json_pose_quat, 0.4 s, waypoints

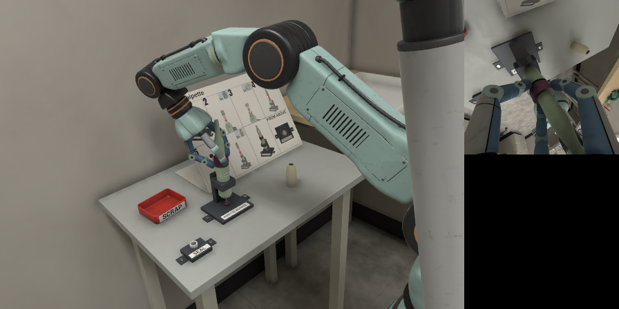R 495 -35 917, -42 -28 -86, -72 -48 50, 36, tips 0 -27 146, 22 12 147, -22 13 147. Base. Camera -106 541 1351, 62 -64 -46, -75 -65 -10
{"arm": {"position": [0.495, -0.035, 0.917], "rotation": [0.229, 0.850, -0.458, -0.124], "gripper": 0.036, "thumb": [0.000, -0.027, 0.146], "index": [0.022, 0.012, 0.147], "middle": [-0.022, 0.013, 0.147]}, "base": [0.000, 0.000, 0.000]}

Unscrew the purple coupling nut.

{"arm": {"position": [0.494, -0.034, 0.919], "rotation": [0.243, 0.903, -0.341, -0.093], "gripper": 0.020, "thumb": [0.000, -0.014, 0.141], "index": [0.005, 0.003, 0.139], "middle": [-0.005, 0.003, 0.139]}}
